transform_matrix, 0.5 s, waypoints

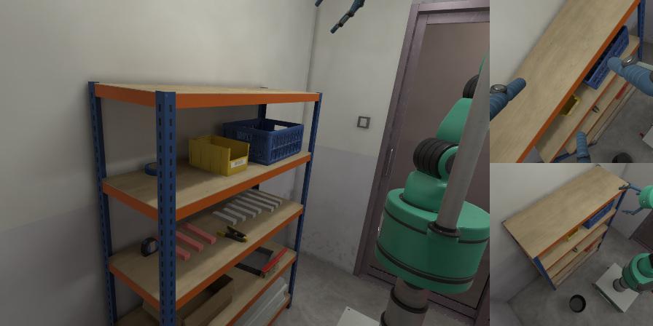R 462 158 973, 71 -25 -66, -30 -95 4, 128. Camera 35 1234 751, 55 -78 -29, -80 -59 7
matrix: 0.641 -0.299 0.707 0.462 -0.166 -0.953 -0.252 0.158 0.749 0.045 -0.661 0.973; gripper: 0.128

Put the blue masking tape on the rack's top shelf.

matrix: 0.634 -0.307 0.710 0.470 -0.191 -0.951 -0.241 0.176 0.749 0.018 -0.662 0.949; gripper: 0.119
